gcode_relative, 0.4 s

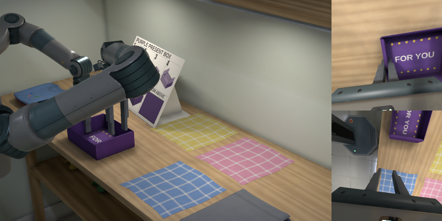R 435 -269 982, -2 0 -100, 99 -13 -2, 40. L 553 77 826, 0 0 -100, -13 -99 0, 9. Base. Camera -564 -1524 1754, 64 65 -41, 71 -71 -3

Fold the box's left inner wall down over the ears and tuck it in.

T2 G91 G1 X0.0 Y0.0 Z-2.7 A0.0 B0.3 C0.0 S7.8
